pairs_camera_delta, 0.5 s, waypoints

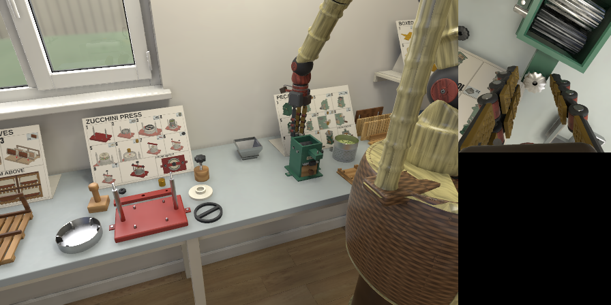R 294 -98 1249, 3 87 48, -66 38 -64, 40. Base. Camera 690, -4 -88 -48

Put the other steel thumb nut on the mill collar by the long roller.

position x=+2 y=-62 z=-35 rotation rx=-0.1 ry=-5.8 rz=-3.2 grip=+6 | base forward=+0 left=+0 turn_left=+0.0
